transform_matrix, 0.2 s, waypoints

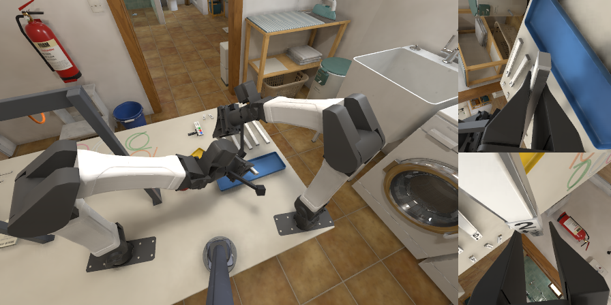R 392 -50 124, 40 68 -61, -40 73 56, 31. L 235 -144 119, 54 -63 -56, -29 49 -82, 9. Camera -86 -13 638, 60 -10 -79, -17 -99 0
right matrix: -0.825 -0.398 0.402 0.392 -0.020 0.730 0.684 -0.050 -0.565 0.556 -0.609 0.124; gripper: 0.031
left matrix: -0.791 -0.290 0.539 0.235 -0.607 0.486 -0.629 -0.144 -0.080 -0.825 -0.560 0.119; gripper: 0.009

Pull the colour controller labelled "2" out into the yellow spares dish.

right matrix: -0.824 -0.398 0.403 0.392 -0.021 0.732 0.681 -0.050 -0.566 0.553 -0.612 0.124; gripper: 0.008
left matrix: -0.792 -0.291 0.536 0.235 -0.605 0.489 -0.628 -0.144 -0.080 -0.822 -0.563 0.119; gripper: 0.000
